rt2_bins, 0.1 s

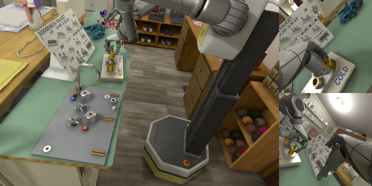R 698 -210 1031, 27 55 -79, 35 70 62, 104, tips 9 -10 133, 25 112 135, 6 113 135, -11 113 131. L 629 -34 920, 0 0 -100, -99 10 0, 32, tips 15 -28 134, 26 -75 136, 7 -77 135, -11 -44 71. Base. Camera 266 935 1479, 11 -75 -66, -96 -25 12

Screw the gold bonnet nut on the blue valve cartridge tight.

0 128 128 128 128 128 128 0 128 128 128 128 128 128 128 128 128 128 128 128 128 128 128 128 128 109 218 128 124 127 128 130 128 128 130 127 128 128 127 128 128 128
